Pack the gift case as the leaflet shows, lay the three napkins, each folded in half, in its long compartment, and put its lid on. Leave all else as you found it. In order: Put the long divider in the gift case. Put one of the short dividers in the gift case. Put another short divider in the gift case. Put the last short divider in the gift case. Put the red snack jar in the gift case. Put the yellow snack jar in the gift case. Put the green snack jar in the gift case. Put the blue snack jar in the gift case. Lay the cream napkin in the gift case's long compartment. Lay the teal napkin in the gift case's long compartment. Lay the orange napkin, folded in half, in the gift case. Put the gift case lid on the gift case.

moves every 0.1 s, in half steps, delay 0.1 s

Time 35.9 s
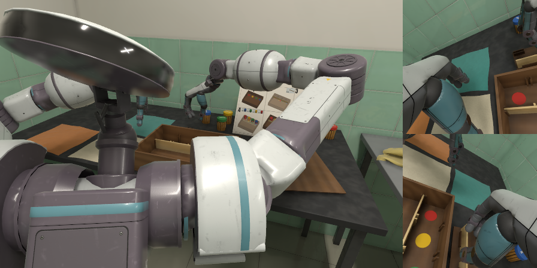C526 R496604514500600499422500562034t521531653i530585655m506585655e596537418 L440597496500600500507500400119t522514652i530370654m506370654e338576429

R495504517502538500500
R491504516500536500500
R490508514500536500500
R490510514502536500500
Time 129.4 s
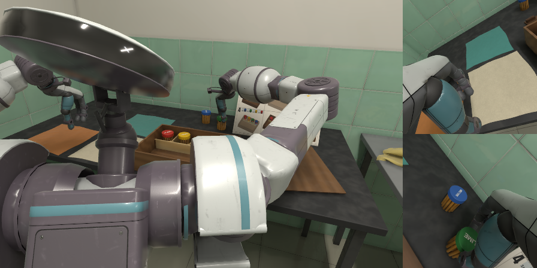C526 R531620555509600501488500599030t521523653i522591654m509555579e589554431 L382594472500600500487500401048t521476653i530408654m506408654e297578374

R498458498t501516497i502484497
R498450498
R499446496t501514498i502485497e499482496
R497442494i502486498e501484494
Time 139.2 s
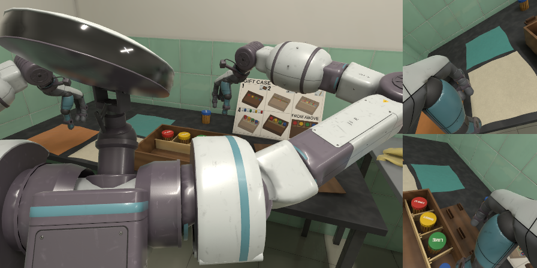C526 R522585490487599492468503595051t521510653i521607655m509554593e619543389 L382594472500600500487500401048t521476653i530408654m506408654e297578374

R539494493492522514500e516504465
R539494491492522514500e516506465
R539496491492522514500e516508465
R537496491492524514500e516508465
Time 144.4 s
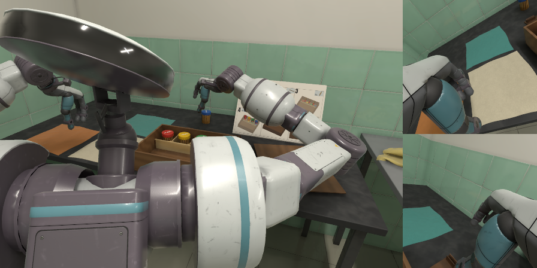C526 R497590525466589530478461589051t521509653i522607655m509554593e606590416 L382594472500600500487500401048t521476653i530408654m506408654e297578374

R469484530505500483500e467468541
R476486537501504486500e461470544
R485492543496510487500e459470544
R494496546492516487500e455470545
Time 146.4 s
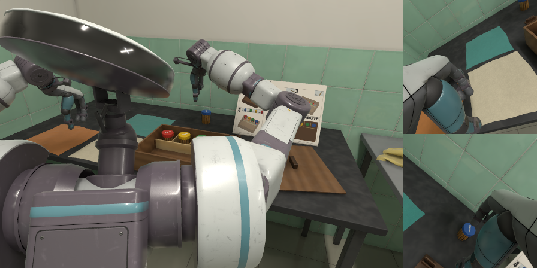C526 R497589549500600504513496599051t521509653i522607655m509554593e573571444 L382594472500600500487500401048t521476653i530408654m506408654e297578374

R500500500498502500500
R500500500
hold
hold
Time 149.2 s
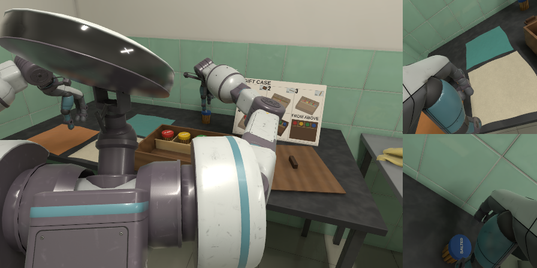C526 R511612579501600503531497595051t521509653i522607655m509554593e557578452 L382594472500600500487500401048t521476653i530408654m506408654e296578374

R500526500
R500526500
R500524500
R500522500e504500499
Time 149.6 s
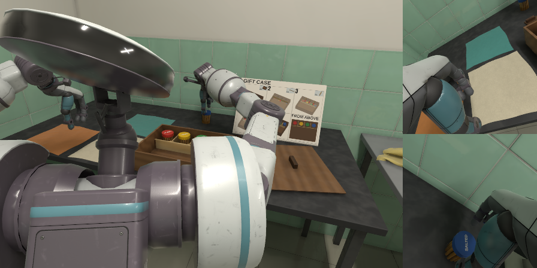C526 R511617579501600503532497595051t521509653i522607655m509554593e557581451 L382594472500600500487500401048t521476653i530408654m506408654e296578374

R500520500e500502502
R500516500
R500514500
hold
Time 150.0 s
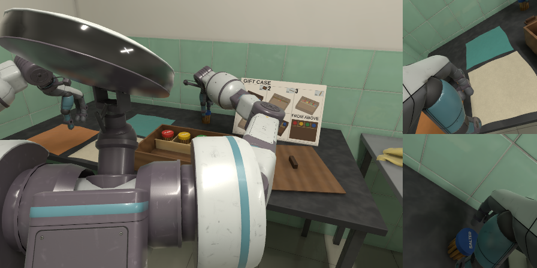C526 R511621579501600503532497595051t521509653i522607655m509554593e558582451 L382594472500600500487500401048t521476653i530408654m506408654e297578374

hold
hold
Rt500504500i500499500
Rt500508500i500495500
Rt500511500i500492500
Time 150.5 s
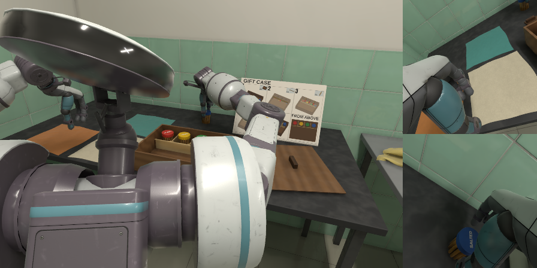C526 R511622579501600503532497595048t521511653i522606655m509554593e558582451 L382594472500600500487500401048t521476653i530408654m506408654e297578374

Rt500511500i500490500
Rt500508500i500490500
Rt500502500i500495500
Rt500496500i500495500
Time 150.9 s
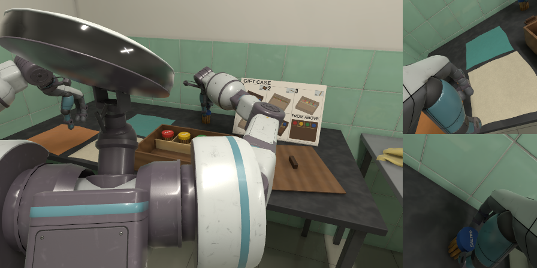C526 R511622579501600503532497595032t521523653i521595655m509554593e558582451 L382594472500600500487500401048t521476653i530408654m506408654e297578374

Rt501504499i501494499m500500499
Rt501512498i501488498m500500496
Rt501518497i502484497
Rm500500496
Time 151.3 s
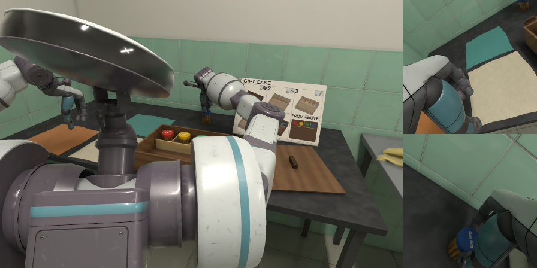C526 R511622579501600503532497595030t521522653i522592654m509554590e558582451 L382594472500600500487500401048t521476653i530408654m506408654e297578374

Rt501518497i502483497m500500496
Rm500500496
Rm500500496
Rm500500496
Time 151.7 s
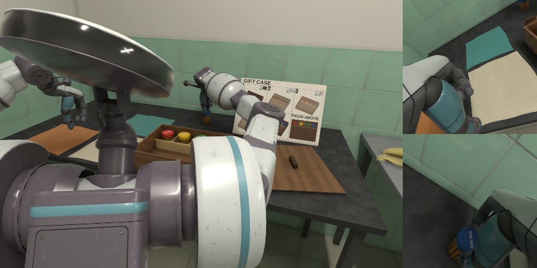C526 R511622579501600503532497595030t521523653i522591654m509554585e558582451 L382594472500600500487500401048t521476653i530408654m506408654e297578374

hold
R500498500m500500497
R500496500
R500490500m500501498
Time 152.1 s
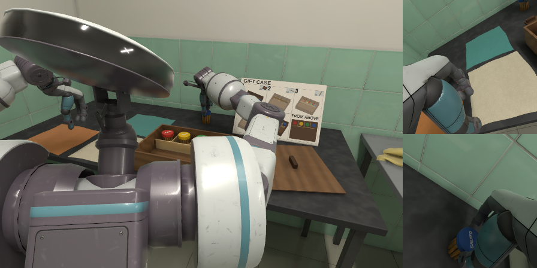C526 R511622579501600503532497595030t521523653i522591654m509554581e558582451 L382594472500600500487500401048t521476653i530408654m506408654e297578374

R500486500
R500476498
R500468498
R499458496
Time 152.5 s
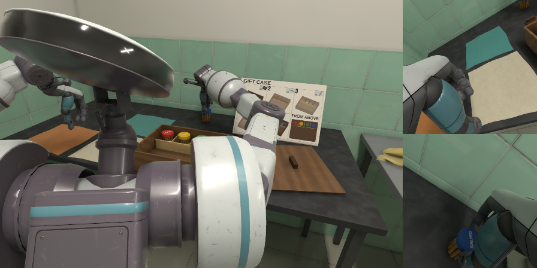C526 R511618579501600503532497595030t521523653i522591654m509555579e558581451 L382594472500600500487500401048t521476653i530408654m506408654e297578374

R499450494
R500444488500502500500e506468499
R498444480500504500500
R498446464500508500500
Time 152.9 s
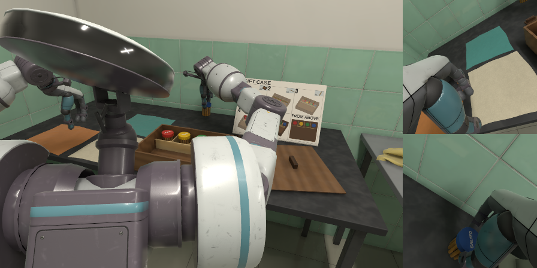C526 R511608577501600503532497595030t521523653i522591654m509555579e558577451 L382594472500600500487500401048t521476653i530408654m506408654e296578374

R497452448500510500500
R498456433500514498500
R500460423500518498500
R499464417500520500500e543486478
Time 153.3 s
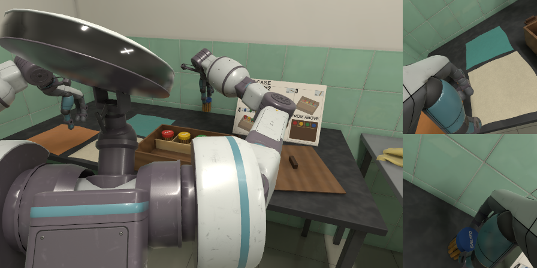C526 R511598566502600504540495592030t521523653i522591654m509555579e564573449 L382594472500600500487500401048t521476653i530408654m506408654e296578374

R503472414500520500500e543486478
R507480413500520498500e539492479
R510492411498522498500e537500479
R512496410498524498500e537500477
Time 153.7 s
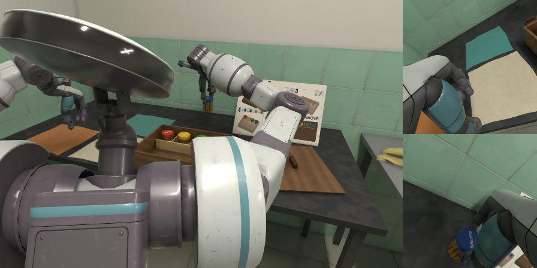C526 R512593548503600505553494585030t521523653i522591654m509555579e573571444 L382594472500600500487500401048t521476653i530408654m506408654e296578374

R514500410498524498500e533502480
R512500410500524498500e535498478
R514502410500524498500e538474473
R514500410498524498500e539452469
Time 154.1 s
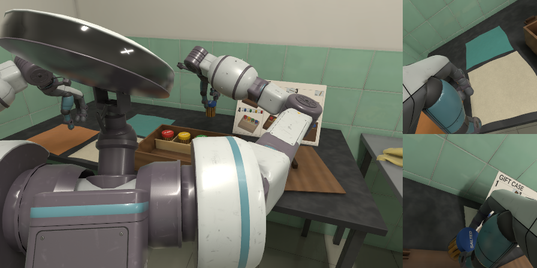C526 R515593530505600506566492575030t521523653i522591654m509555579e581572439 L382594472500600500487500401048t521476653i530408654m506408654e296578374

R514498410498522498500e533444470
R514500408498522498500t503518497m500501499e531452470
R512500410498524500500e529442468
R513502412498524500500e524426465 Le500506502
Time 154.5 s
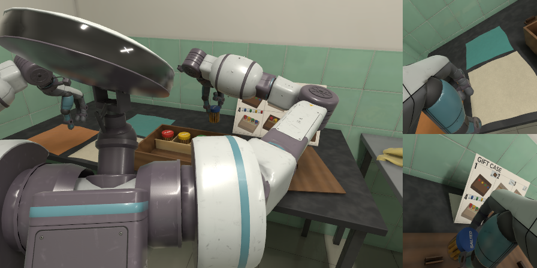C526 R518593511507600506577491563030t521523653i522591654m509556579e589562433 L382594472500600500487500401048t521476653i530408654m506408654e296578374

R514502418498522498500e520420464
R511504425498518498500e514428467
R508512433498516498500e510446474
R506518444498512498500e507464481
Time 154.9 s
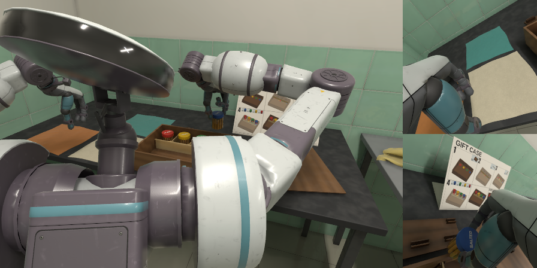C526 R520594495508600505585490552031t522523653i522591654m509556579e593548425 L382594472500600500487500401048t521476653i530408654m506408654e297578374

R504522453498510500500e503472485
R501524461498508500500e504482489
R500524467498506500500e503490493
R500524478500504498500e502502500
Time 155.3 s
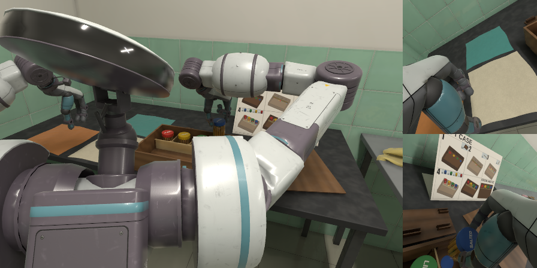C526 R521599486509600505588490546031t522523653i522591654m509556579e595542422 L382594472500600500487500401048t521476653i530408654m506408654e297578374

R502522487e498506502
R501520496498502500500e500506502
R500512500
hold
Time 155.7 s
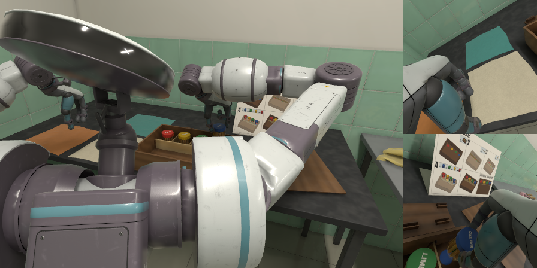C526 R521603483509600504589490544031t522523653i522591654m509556579e595543422 L382594472500600500487500401048t521476653i530408654m506408654e297579374

hold
hold
R500506500
R500514500
R500524500
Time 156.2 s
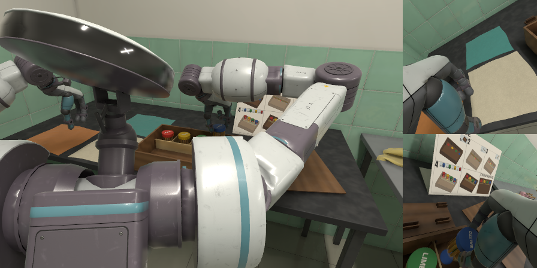C526 R521603483509600504589490544031t522523653i522591654m509556578e595543422 L382594472500600500487500401048t521476653i530408654m506408654e297579374

R500530500
R500536500
R500536500t501518497
R500534500
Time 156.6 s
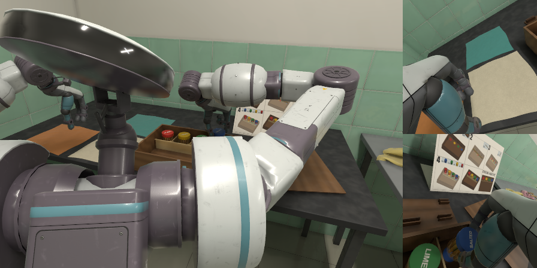C526 R521609483509600504589490544031t522523653i522591654m509556579e595546423 L382594472500600500487500401048t521476653i530408654m506408654e297579374

R500532500e499510504
R500526502e498502502
R498520500e500504502
R500516500
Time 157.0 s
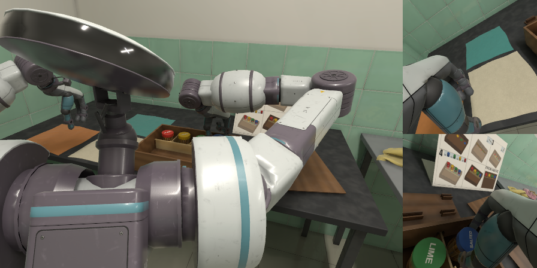C526 R521616483509600504589490544030t521523653i522591654m509556579e595548424 L382594472500600500487500401048t521476653i530408654m506408654e297578374

R500514500
R500510500
R500508500
hold
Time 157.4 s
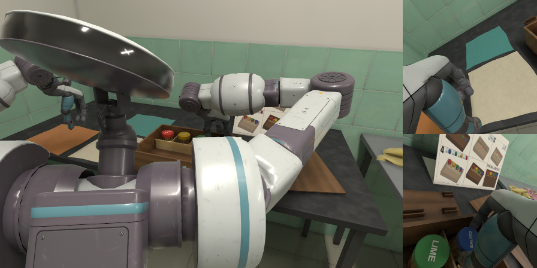C526 R521619483509600504589490544030t521523653i522591654m509556579e595550424 L382594472500600500487500401048t521476653i530408654m506408654e297579374

hold
hold
R500500498
R500502498t501513498i502487498
Rt500504500i500496500
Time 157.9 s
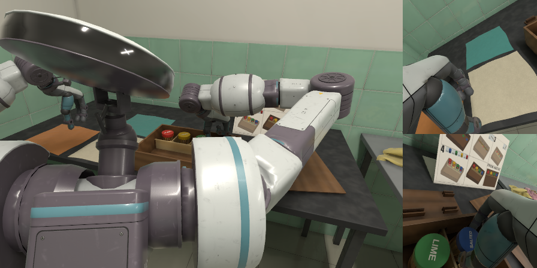C526 R521620483509600504589490544031t521523653i522591654m509556579e595550424 L382594472500600500487500401048t521476653i530408654m506408654e297579374

Rt500499500i500501500
hold
Rt500499500
Rt500499500i500501500
Rt500497500i500502500
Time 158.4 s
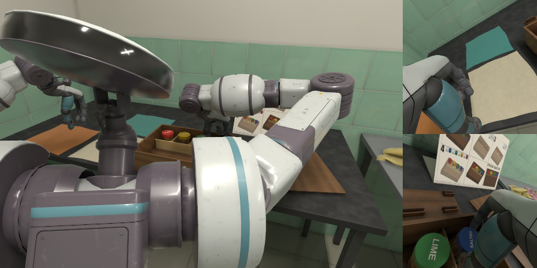C526 R521620483509600504589490544033t521521653i522593654m509556579e595550424 L382594472500600500487500401048t521476653i530408654m506408654e297579374

Ri500502500
Rt500499500
Ri500501500m500499506
Rm500498509
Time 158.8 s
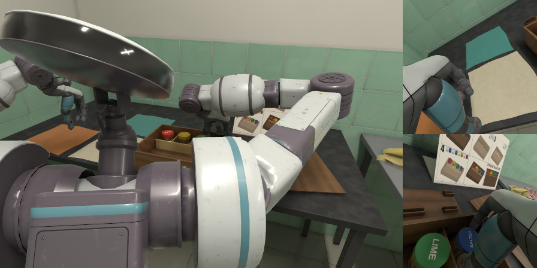C526 R521620483509600504589490544037t521519653i522596654m509556579e595550424 L382594472500600500487500401048t521476653i530408654m506408654e297579374

Ri500501500m500498509
Rm500500507
Rm500500505
R500496500
